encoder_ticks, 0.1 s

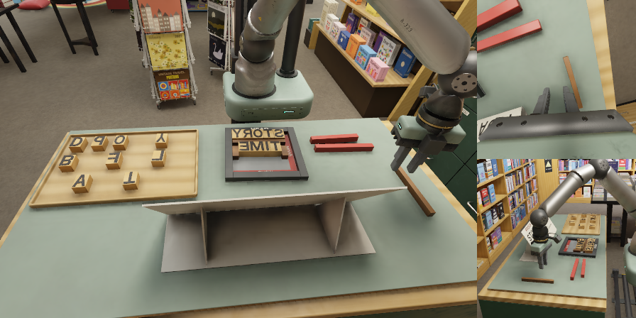R joints -7 38 34 91 -24 58 62, 523 279 81, 0 0 -100, 25 97 0, 26. Torso joints 517. Camera 897 -152 498, -71 8 -70, 10 100 2
1970,2481,2430,3088,1779,2709,2755,26,517

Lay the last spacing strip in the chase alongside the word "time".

1951,2546,2461,3010,1732,2739,2663,26,517
